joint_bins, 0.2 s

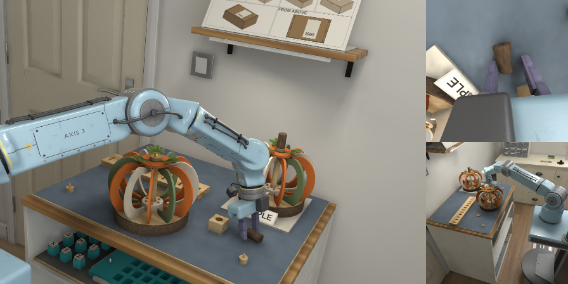R joints 22 72 -16 50 -18 65 62, 661 -368 33, -8 -25 -97, -96 27 0, 38. Torso joints 592. Base. Camera -264 -664 610, 85 41 -34, 47 -87 12

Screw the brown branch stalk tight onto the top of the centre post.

128 128 128 128 128 128 128 133 128 128 128 128
